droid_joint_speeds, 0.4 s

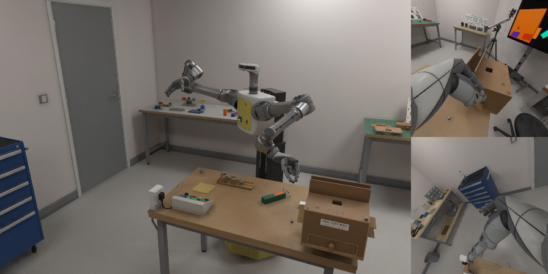R joints 90 55 -37 109 -119 91 -42, 627 -52 608, 51 73 -46, 72 -65 -23, 104, tips 9 -10 133, 25 112 135, 7 113 135, -11 113 131. L joints 67 114 -91 88 -121 91 -5, 303 854 310, 18 69 -71, 97 -25 0, 1, tips 16 -37 134, 17 -61 136, 7 -47 74, -11 -45 66. Torso joints 699. Base. Camera 1143 1932 962, -33 -89 -32, -94 35 -1

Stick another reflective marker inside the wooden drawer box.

[0.00, 0.00, 0.00, 0.00, 0.00, 0.00, 0.00, 0.00, 0.000, 0.000, 0.000, 0.000, 0.000, 0.000, 0.000, 0.000, 0.000, 0.000, 0.000, 0.000, -0.15, -0.23, -0.04, -0.76, 0.08, -0.45, -0.38, 1.00, 0.000, 0.000, 0.000, 0.000, 0.000, 0.000, 0.000, 0.000, 0.000, 0.000, 0.000, 0.000, 0.000, 0.000, 0.000, 0.000]
